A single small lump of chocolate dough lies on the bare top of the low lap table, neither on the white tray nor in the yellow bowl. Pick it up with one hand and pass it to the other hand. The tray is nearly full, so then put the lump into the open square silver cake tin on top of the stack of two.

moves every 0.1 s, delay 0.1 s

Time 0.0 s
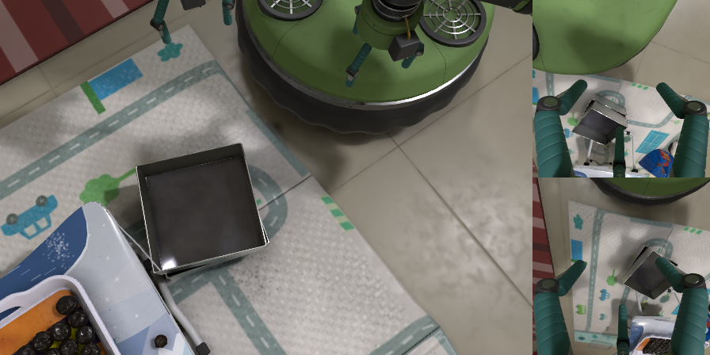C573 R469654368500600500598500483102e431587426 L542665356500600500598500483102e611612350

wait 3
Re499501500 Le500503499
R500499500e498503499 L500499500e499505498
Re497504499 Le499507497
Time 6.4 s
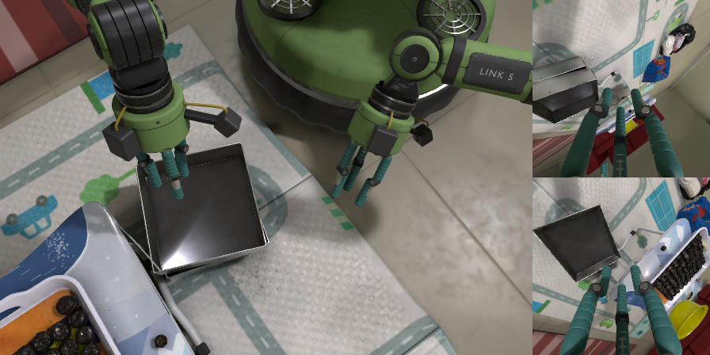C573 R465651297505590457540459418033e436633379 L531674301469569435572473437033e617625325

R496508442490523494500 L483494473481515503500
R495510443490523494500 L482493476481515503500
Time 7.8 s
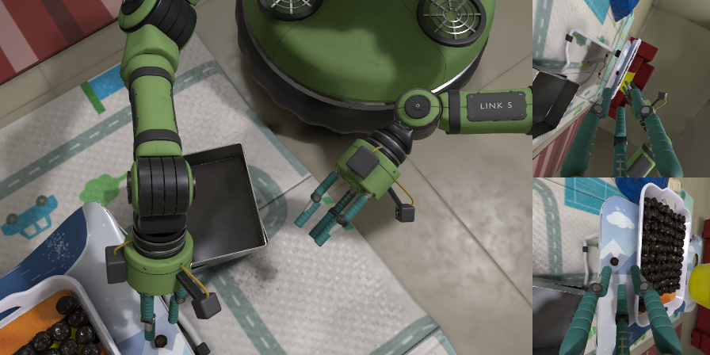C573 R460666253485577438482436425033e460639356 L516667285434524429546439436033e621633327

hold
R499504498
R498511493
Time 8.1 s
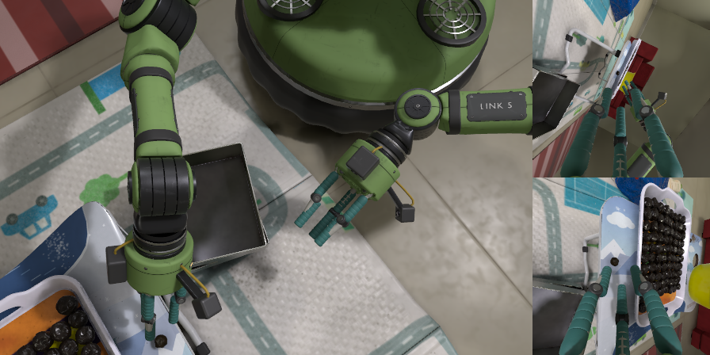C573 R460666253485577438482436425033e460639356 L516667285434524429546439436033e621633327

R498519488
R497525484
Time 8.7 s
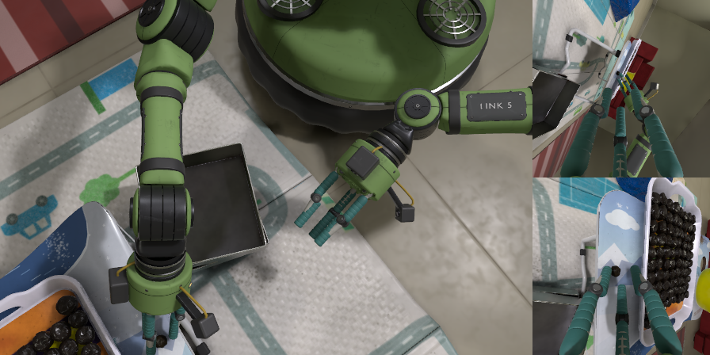C573 R459675247485577438482436425033e466639352 L516667285434525429546439436033e621633327

R499513492
hold
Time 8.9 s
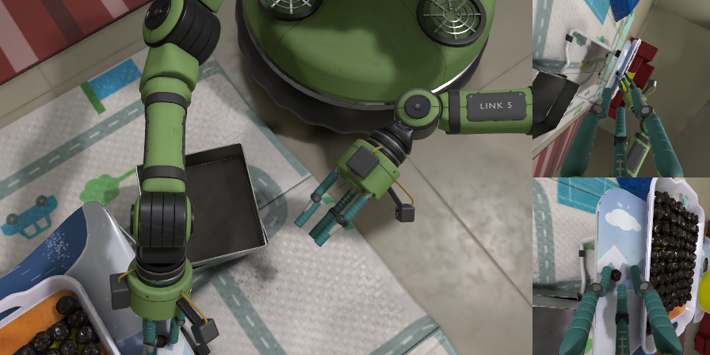C573 R458678246485577438482436425033e468638351 L516667285434524429546439436033e621633327

hold
hold
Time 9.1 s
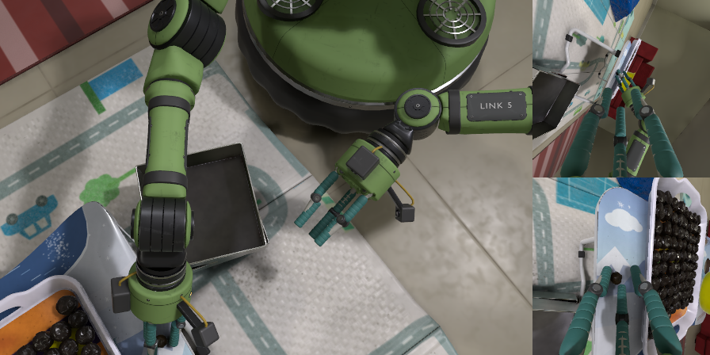C573 R458679245485577438482436425033e470638350 L516667285434524429546439436033e621633327

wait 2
R499502500500500500486
hold
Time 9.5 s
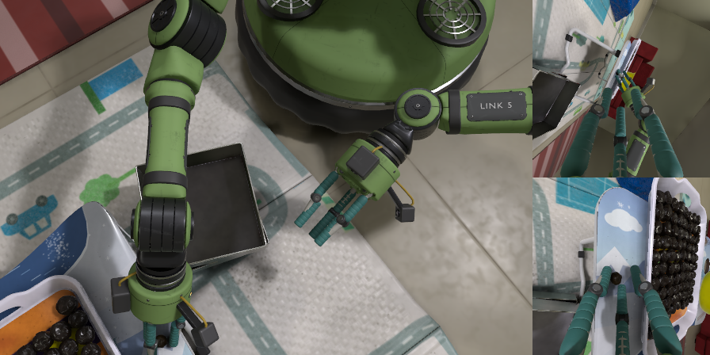C573 R458679245485577438482436425033e471638350 L516667285434524429546439436033e621633327

hold
hold
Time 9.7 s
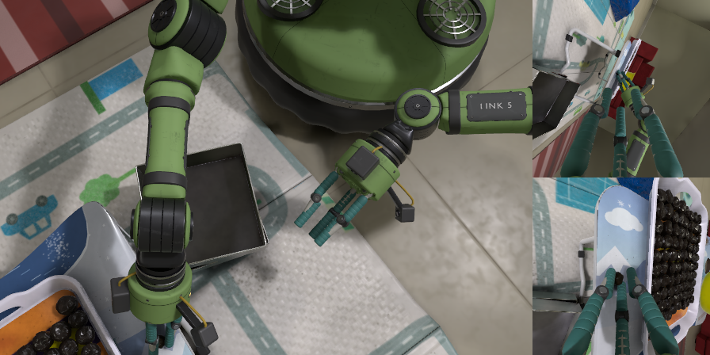C573 R458680245485577438482436425020e471638350 L516667285434524429546439436033e621633327

R501495502500500499500 L499500500
R502487506500500498500 L498500501498501501500
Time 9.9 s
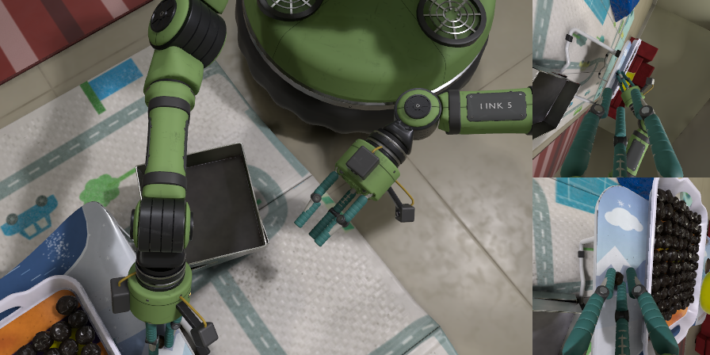C573 R458679245485577438482436425020e471638350 L516667285434524429546439436033e621633327

R504481510499501494500 L496499502497503501500
R506482512499501487500 L495499503495504501500
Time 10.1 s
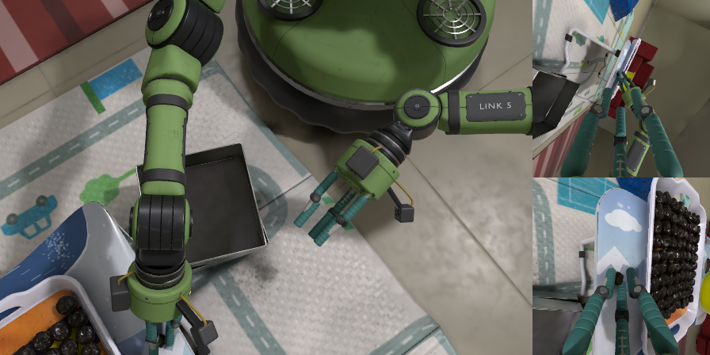C573 R458677246486577438481436425020e469638351 L516667285433524429546438436033e621633327

R509486514499502480500e478504512 L494497503493505501500
R510489515499502476500 L492498504492507501500
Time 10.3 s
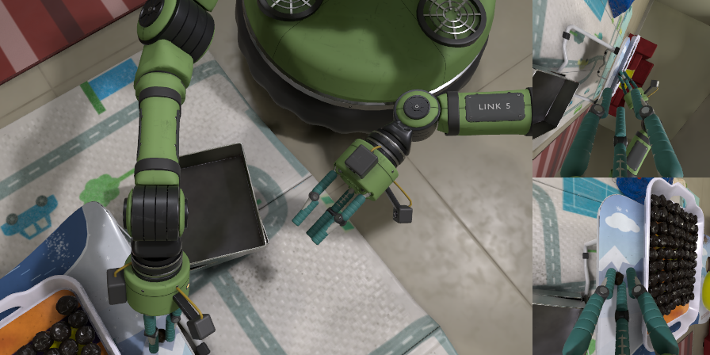C573 R459675248491577437477437426020e466639352 L515667285432521430545437437033e621634327

R510491517499502474500 L490497505491508501500
R511492518499502474500 L489497506490508501500
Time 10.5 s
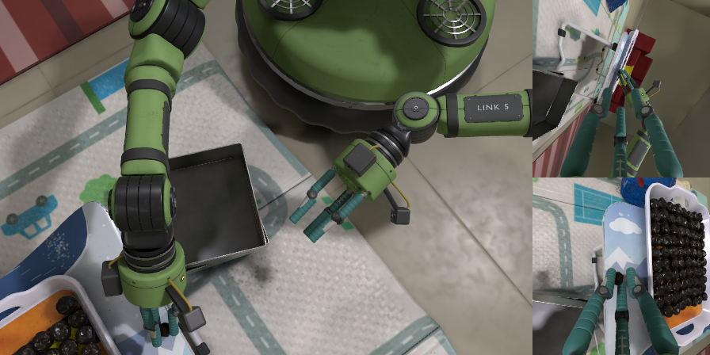C573 R461673250500577437467440427019e463640354 L514666286429518432543434438033e621635327

R511493519499502474500 L489497507490508501500
R512493519499502474500 L488497507490508501500
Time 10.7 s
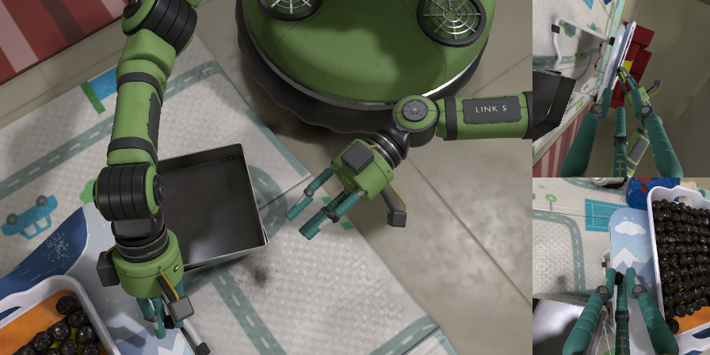C573 R463672253510576436458445428019e459642357 L512666287426514434540431440033e621637328

R511494520499502474500 L489497506490508501500
R511494520499502473500 L488497506490508502500e497510502
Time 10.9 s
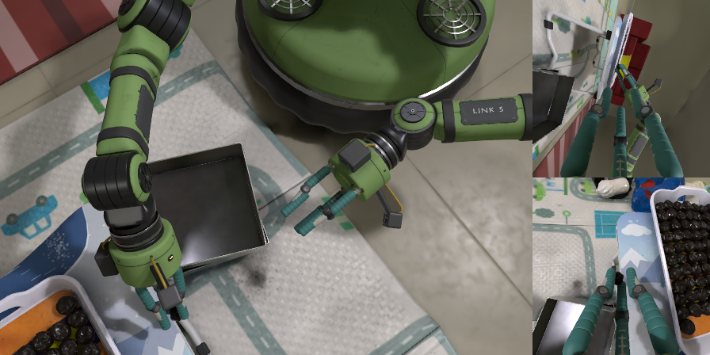C573 R465670256520573435450451429019e457644360 L510665288423510437538428442033e621638328

R511495521499502473500 L488498505490508502500e497509502
R510495521499502474500 L488497505489508502500
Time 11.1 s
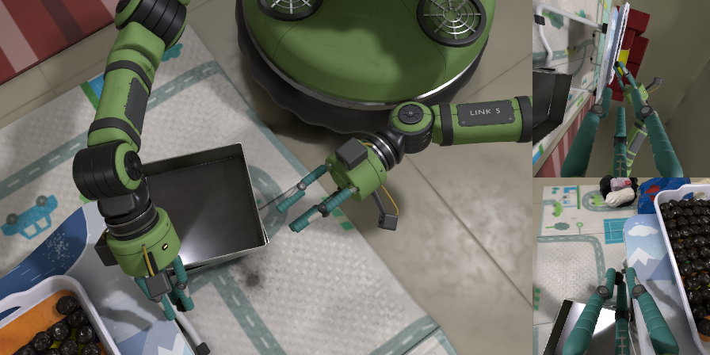C573 R467669259530569434442458430019e454647363 L509665289420506440536425444033e621640328

R510495521499502474500 L488497505490509501500
R509495521499502474500 L488498505490509501500
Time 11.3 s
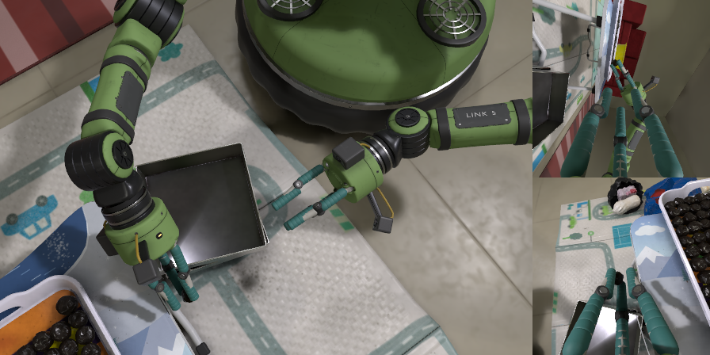C573 R468669262538564433436466431019e453651366 L507664290418502443535423447033e620641328

R509495521499502473500 L488497505490509501500
R508496521499502474500 L488498505490508501500
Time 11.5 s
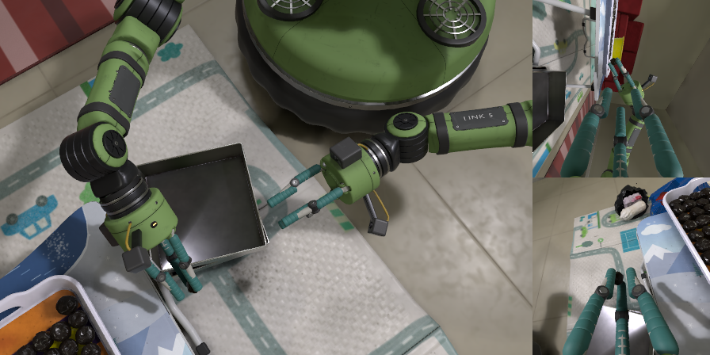C573 R470668266546558433431475432019e451654370 L505664290415498448533420450033e620643329

R508496521499502474500 L488497504489508502500
R508495521499502474500 L489498504490508502500
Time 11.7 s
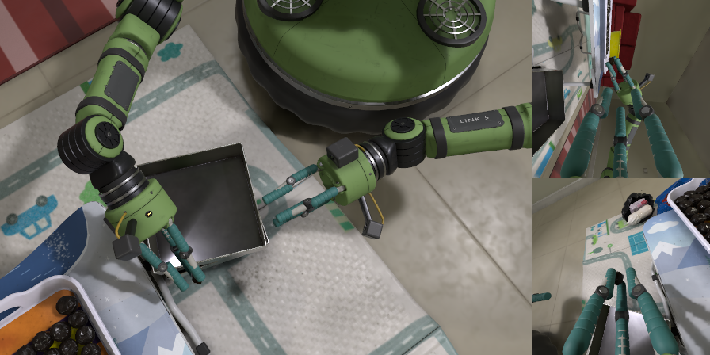C573 R471667269553550432427485433019e451658374 L503664291413495452531417453033e619645329

R507495521499502473500e499523525 L489498504490508502500
R506495521499502474500 L489498504490508501500
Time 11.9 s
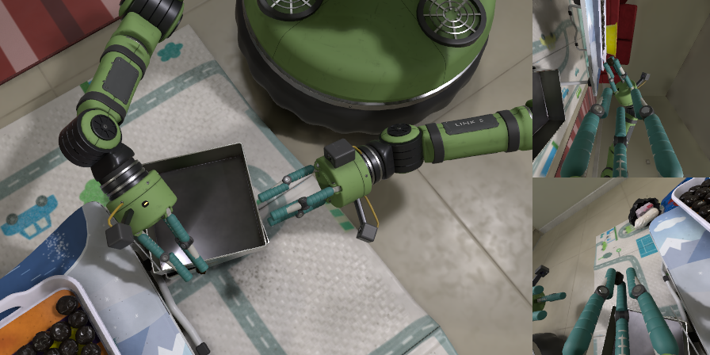C573 R472666272559542430425495434019e450661377 L501663292411491456530415456033e618647330

R505496521499502474500 L489498503490508501500
R505496521498502474500 L489499503490508501500
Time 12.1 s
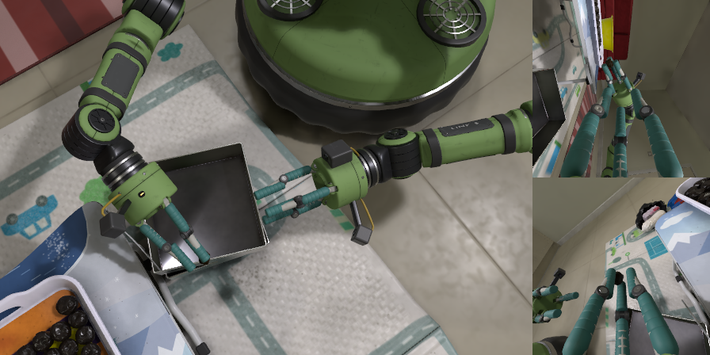C573 R473666276563532429424506435019e450665381 L499663292409488460529413460033e617649330

R505496521498502474500 L489498503490508501500
R504496521499503473500 L489499504489509501500
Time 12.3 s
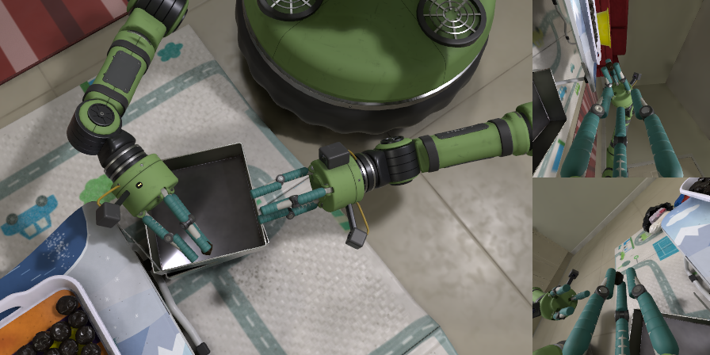C573 R474665279566523428425516436019e451669385 L497663293407486465528411463033e615649330

R503496521499502473500 L490499503489509501500
R501496521499502474500 L490499503490508501500
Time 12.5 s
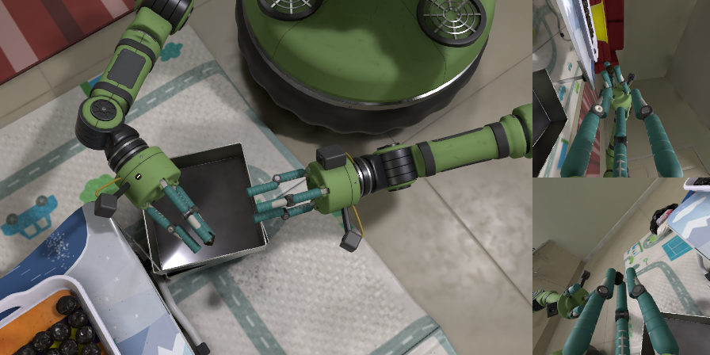C573 R475664282567512427427526437019e453673389 L496662293406483470527409467033e613648330

R501497521498502474500 L491499503491507501500
R500497521498502474500 L491499503492507501500
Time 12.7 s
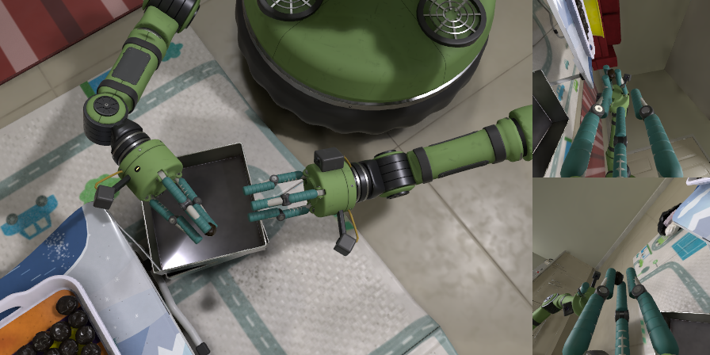C573 R475664286568502426431536437019e455676392 L494662294405481476526408471033e610647329

R500497519499502475500 L491499501493506501500
R499498517499502478500 L490498500
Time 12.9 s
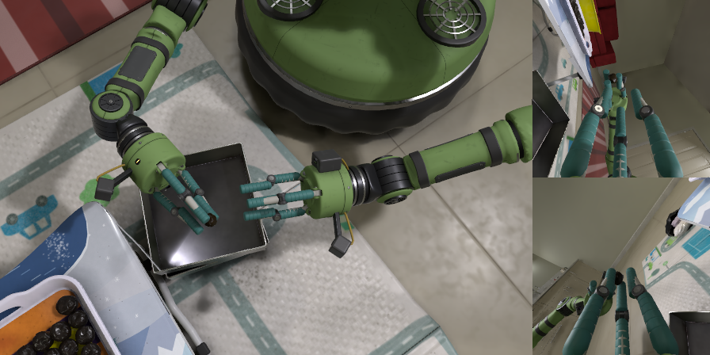C573 R475663289566492425436545438019e458680396 L493662294404479480525407474033e608645328

R499498513499502484500 L491498499
R500500508499501490500
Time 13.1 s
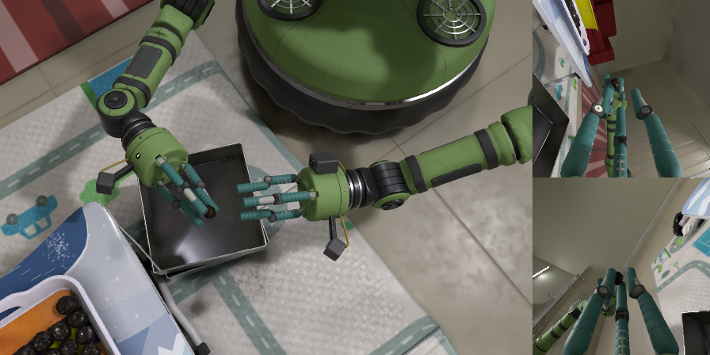C573 R475663292564484425441552439019e461683399 L491662294404479483525406476033e605644327

L497499499
R500500501
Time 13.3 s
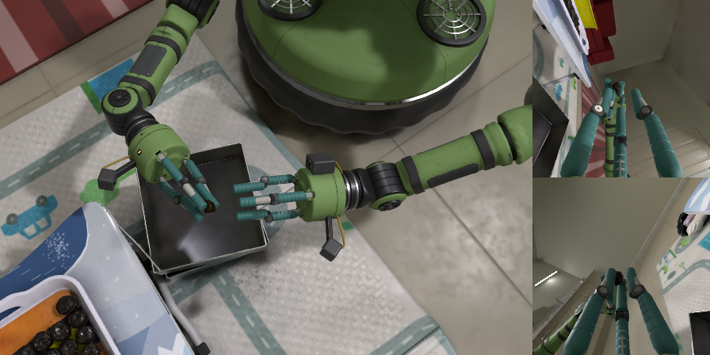C573 R475663293562480424443555439019e463685401 L490662294404478483525406477033e604644327

hold
hold
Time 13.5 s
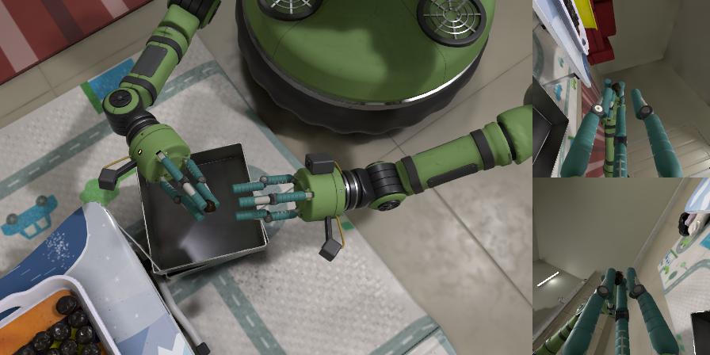C573 R475663293562479424444555439019e464685401 L490662294404478483525406477033e604644327

L492498498
L485497496
L480496495
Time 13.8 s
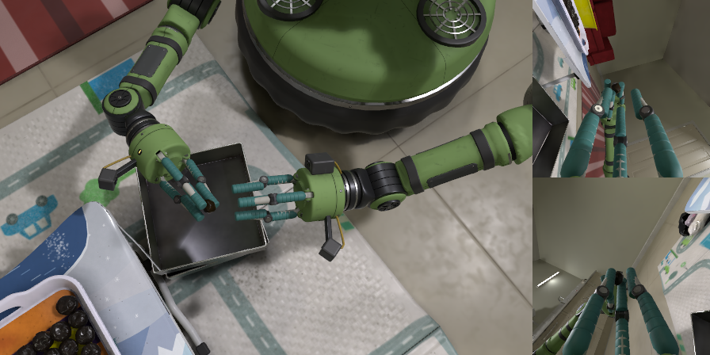C573 R475663293562479424444555438019e464685401 L490661294404478483525406477033e603644327

L480496495
L481496496
